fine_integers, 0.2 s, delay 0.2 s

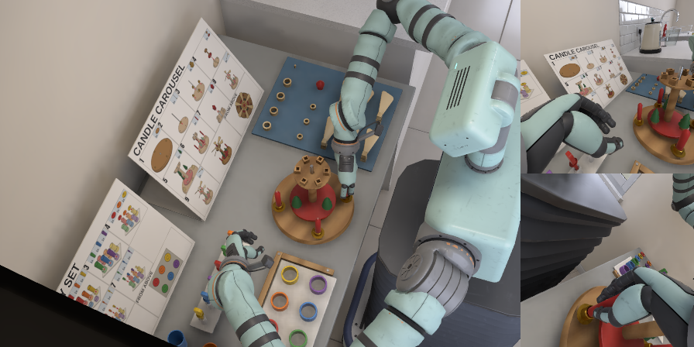R 286 -49 882, 1 1 -100, -25 97 1, 6, tips 13 30 105, 19 48 105, 3 49 105. L 424 198 991, -34 -51 -79, -84 55 1, 16, tips 13 -25 105, 18 -54 105, 3 -53 105. Base. Camera 105 699 2453, 23 -41 -89, -93 -35 -8
28645,-4945,88210,-3942,31067,202,595,1293,3004,10475,1855,4794,10532,328,4923,10522,42391,19829,99066,12078,-22212,4061,1619,1276,-2482,10476,1774,-5373,10531,335,-5350,10500,0,0,0

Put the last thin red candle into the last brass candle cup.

28620,-4965,87223,-3943,31064,206,0,1430,4120,10135,1763,4088,10269,360,4470,10333,42392,19836,99064,12078,-22210,4060,1658,1281,-2479,10477,1773,-5308,10579,334,-5338,10494,13,-4,1
